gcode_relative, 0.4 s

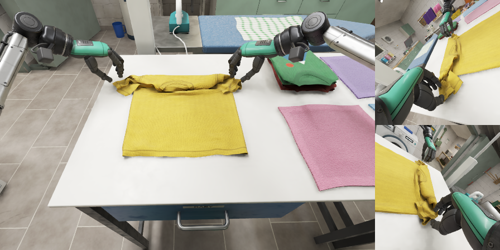R 638 -167 941, 11 21 -97, 45 86 24, 19, tips 15 30 124, 21 64 125, 4 64 125, -13 65 122, -28 67 109. L 639 237 941, 12 -21 -97, -46 86 -24, 20, tips 15 -29 124, 21 -64 125, 4 -64 125, -13 -65 122, -28 -66 110. Base. Head 0 42. Camera 141 0 1282, 65 0 -76, 0 -100 0

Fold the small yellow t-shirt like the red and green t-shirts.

T1 G91 G1 X0.3 Y-1.2 Z6.7 A0.0 B0.0 C0.0 S31.1
T1 M100 (thumb) 0.0 -6.7 0.0
T1 M100 (index) 0.0 5.9 0.0
T1 M100 (middle) 0.0 5.8 0.0
T1 M100 (ring) 0.0 6.0 0.0
T1 M100 (little) -0.1 5.7 0.0
T2 G91 G1 X-0.3 Y2.0 Z6.3 A0.0 B0.0 C0.5 S31.3
T2 M100 (thumb) -0.1 5.3 0.0
T2 M100 (index) 0.0 -5.5 0.0
T2 M100 (middle) 0.0 -5.5 0.0
T2 M100 (ring) 0.0 -5.6 0.0
T2 M100 (little) -0.1 -6.8 0.0
